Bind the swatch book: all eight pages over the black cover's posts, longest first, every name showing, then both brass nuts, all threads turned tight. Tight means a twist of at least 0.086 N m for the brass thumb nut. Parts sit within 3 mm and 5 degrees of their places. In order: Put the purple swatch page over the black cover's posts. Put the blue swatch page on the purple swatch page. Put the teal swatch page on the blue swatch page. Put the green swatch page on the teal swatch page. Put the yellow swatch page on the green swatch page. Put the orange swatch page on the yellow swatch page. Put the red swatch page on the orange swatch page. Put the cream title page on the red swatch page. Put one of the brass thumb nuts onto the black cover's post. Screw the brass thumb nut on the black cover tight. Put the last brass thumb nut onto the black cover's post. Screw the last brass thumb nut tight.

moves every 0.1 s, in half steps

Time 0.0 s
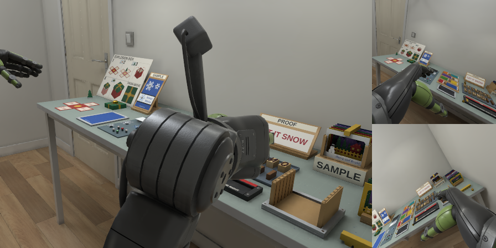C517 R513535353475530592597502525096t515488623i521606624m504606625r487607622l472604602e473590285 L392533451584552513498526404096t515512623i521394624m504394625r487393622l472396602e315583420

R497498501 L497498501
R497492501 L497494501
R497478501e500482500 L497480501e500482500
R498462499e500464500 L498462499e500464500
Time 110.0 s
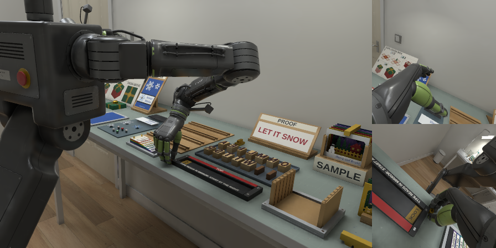C517 R490600470500600500441500419009t515534625i524560626m506556626r490541566l479540559e535517437 L435516566585552508493526404096t515512623i521394624m504394625r487393622l472396602e355565539

Rt501510497i499496499m500497498r500500498l500500499
Rt502515495i499495498m500497497r500500497l500500497
Rt502511497i499495499m500497499
R500492497499500499500m499496498r500500497l501500498
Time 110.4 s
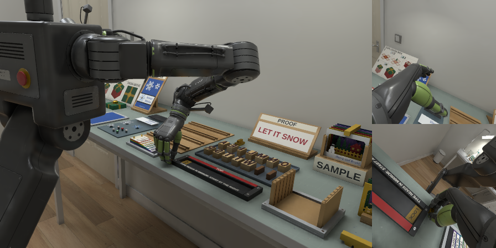C517 R491600471500600500441500419006t515537624i524560625m507556625r490541563l479540557e535517437 L435516566585552508493526404096t515512623i521394624m504394625r487393622l472396602e355565539

R500478497i499494498r500500497l501501498
R497458500500496500500t502511497l501501498
R493436504500490500500t502511496i499493497r500500497l500500498
R479436518500472500500t502511496i498492497l500500498
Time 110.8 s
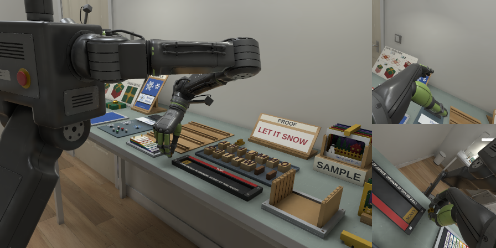C517 R490591471500600500444500417005t515537624i524561626m506554624r490541560l479540554e535514436 L435516566585552508493526404096t515512623i521394624m504394625r487393622l472396602e355565539

R458460543500440500500t502512496i498491497r500501497l500500498
R442484561500418500500t501510497m500498499l500501498e450484639
R437496567500408500500t501508498i499492498m501499500r499501498
R437498564500408500500r499501498l500501499
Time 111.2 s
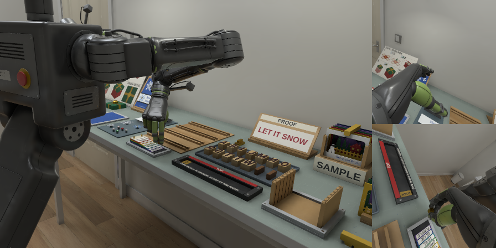C517 R480586483500600500496500400005t515537624i524561625m506554624r490541557l479541552e526510461 L435516566585552508493526404096t515512623i521394624m504394625r487393622l472396602e355565539

R435498563500408500500
R438498563500408500500t502509497r500501499
R438500563500408500500
R441500560501412501500e414490567
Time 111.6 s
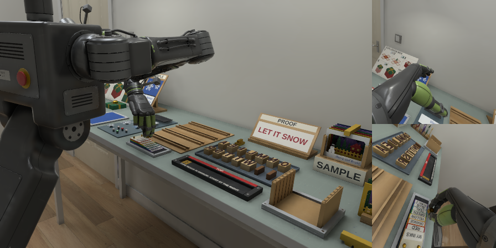C517 R466586497500600499561499421006t515537624i524561626m507555625r490542556l478542551e507511483 L434516566585552508493526404096t515512623i521394624m504394625r487393622l472396602e355565539

R445498555501420501500
R456498547500432500500t501511496i498491497m499497499
R468498533500450500500
R479498521503466500500t502512496
